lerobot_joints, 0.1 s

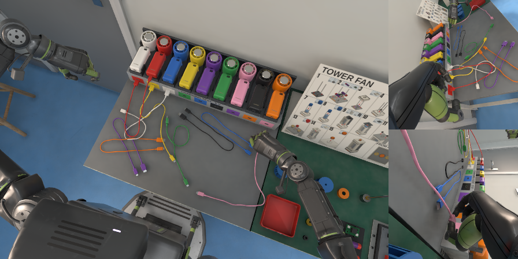R joints 90 74 -112 103 140 -21 -121, 516 -287 31, 71 6 -71, -3 100 6, 5, tips 19 32 107, 18 60 108, 7 45 63, -10 43 56, -22 42 51. L joints 118 73 -102 92 129 -82 -53, 431 336 222, 0 -1 -100, -28 96 -1, 26, tips 16 -19 106, 16 -75 107, 6 -44 74, -10 -40 66, -21 -39 59. Torso joints 332. Base. Camera 167 -133 951, 30 10 -95, 35 -94 1
{"right_j1.pos": 89.8, "right_j2.pos": 74.3, "right_j3.pos": -111.7, "right_j4.pos": 102.7, "right_j5.pos": 140.3, "right_j6.pos": -21.0, "right_j7.pos": -121.0, "right_grip.pos": 5, "right_thumb_x.pos": 18.7, "right_thumb_y.pos": 32.4, "right_thumb_z.pos": 107.0, "right_index_x.pos": 18.1, "right_index_y.pos": 60.1, "right_index_z.pos": 107.7, "right_middle_x.pos": 6.5, "right_middle_y.pos": 45.1, "right_middle_z.pos": 62.5, "right_ring_x.pos": -9.9, "right_ring_y.pos": 42.7, "right_ring_z.pos": 55.8, "right_little_x.pos": -21.9, "right_little_y.pos": 41.7, "right_little_z.pos": 51.0, "left_j1.pos": 118.4, "left_j2.pos": 72.6, "left_j3.pos": -102.2, "left_j4.pos": 91.6, "left_j5.pos": 128.9, "left_j6.pos": -81.9, "left_j7.pos": -53.0, "left_grip.pos": 27, "left_thumb_x.pos": 16.1, "left_thumb_y.pos": -18.8, "left_thumb_z.pos": 106.4, "left_index_x.pos": 16.3, "left_index_y.pos": -75.1, "left_index_z.pos": 107.4, "left_middle_x.pos": 6.3, "left_middle_y.pos": -43.9, "left_middle_z.pos": 73.8, "left_ring_x.pos": -10.2, "left_ring_y.pos": -40.0, "left_ring_z.pos": 65.7, "left_little_x.pos": -21.2, "left_little_y.pos": -39.4, "left_little_z.pos": 59.5, "t1.pos": 332.0, "forward.pos": 0.0, "left.pos": 0.0, "turn_left.pos": 0.0}

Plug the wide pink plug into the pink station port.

{"right_j1.pos": 89.9, "right_j2.pos": 74.3, "right_j3.pos": -111.7, "right_j4.pos": 102.7, "right_j5.pos": 140.3, "right_j6.pos": -21.1, "right_j7.pos": -120.9, "right_grip.pos": 0, "right_thumb_x.pos": 19.2, "right_thumb_y.pos": 38.1, "right_thumb_z.pos": 104.5, "right_index_x.pos": 18.9, "right_index_y.pos": 54.1, "right_index_z.pos": 104.8, "right_middle_x.pos": 6.5, "right_middle_y.pos": 45.6, "right_middle_z.pos": 62.6, "right_ring_x.pos": -10.0, "right_ring_y.pos": 42.8, "right_ring_z.pos": 55.5, "right_little_x.pos": -21.4, "right_little_y.pos": 41.2, "right_little_z.pos": 51.7, "left_j1.pos": 118.3, "left_j2.pos": 72.6, "left_j3.pos": -102.2, "left_j4.pos": 91.6, "left_j5.pos": 128.9, "left_j6.pos": -81.9, "left_j7.pos": -53.0, "left_grip.pos": 27, "left_thumb_x.pos": 16.5, "left_thumb_y.pos": -18.8, "left_thumb_z.pos": 106.4, "left_index_x.pos": 16.3, "left_index_y.pos": -75.1, "left_index_z.pos": 107.3, "left_middle_x.pos": 6.3, "left_middle_y.pos": -43.8, "left_middle_z.pos": 73.6, "left_ring_x.pos": -10.3, "left_ring_y.pos": -39.9, "left_ring_z.pos": 65.4, "left_little_x.pos": -21.5, "left_little_y.pos": -39.4, "left_little_z.pos": 58.8, "t1.pos": 332.0, "forward.pos": 0.0, "left.pos": 0.1, "turn_left.pos": 0.0}
